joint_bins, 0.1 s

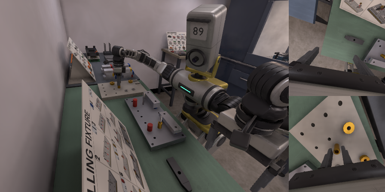R joints 126 78 -105 112 -76 106 -119, 354 -367 40, 0 0 -100, -43 -90 0, 28. L joints 162 69 -130 99 -63 115 -152, 336 391 154, 0 0 -100, 0 -100 0, 110. Torso joints 240. Base. Camera 632 474 449, -43 -75 -50, -88 47 6

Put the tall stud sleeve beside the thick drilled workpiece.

127 128 128 128 127 127 128 65 128 128 128 128 128 128 128 255 128 128 128 128
